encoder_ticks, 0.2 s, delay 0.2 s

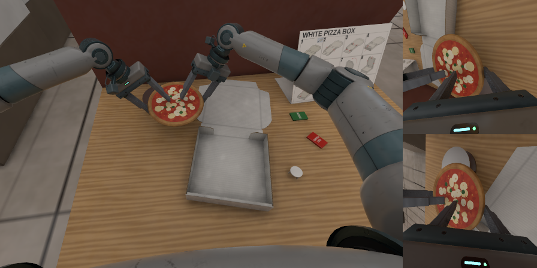R joints 71 26 -71 83 -88 77 44, 667 -26 117, -7 48 -87, 12 -86 -49, 81. L joints 76 41 -82 97 93 -64 61, 648 111 117, 7 -48 -87, -13 87 -49, 81. Torso joints 714. Base. Head -6 54. Camera 130 -6 629, 57 -6 -82, -10 -100 0
2856,2343,1242,2989,1050,2925,2545,81,2918,2512,1110,3154,3105,1322,2742,81,714,0,0,2048,1984,2668

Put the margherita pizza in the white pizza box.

2827,2445,1254,3131,1089,2948,2505,80,2917,2507,1073,3364,2940,1360,3076,80,714,0,0,2048,1985,2668
